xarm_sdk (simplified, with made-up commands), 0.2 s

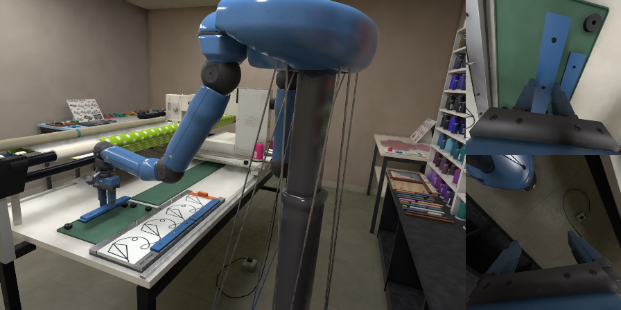R 184 -501 930, 0 0 -100, 98 -18 0, 94. L 575 311 918, 0 0 -100, 96 27 0, 35. Base. Camera -459 856 1422, 58 -77 -25, -79 -61 5
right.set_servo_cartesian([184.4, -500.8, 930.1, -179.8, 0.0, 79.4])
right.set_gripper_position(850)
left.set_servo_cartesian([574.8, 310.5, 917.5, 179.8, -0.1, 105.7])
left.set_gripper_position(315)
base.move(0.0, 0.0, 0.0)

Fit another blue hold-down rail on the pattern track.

right.set_servo_cartesian([184.2, -501.4, 929.8, -179.8, -0.1, 79.4])
left.set_servo_cartesian([561.5, 248.6, 923.2, 180.1, -0.2, 105.6])
left.set_gripper_position(244)
base.move(0.0, -0.1, 0.0)
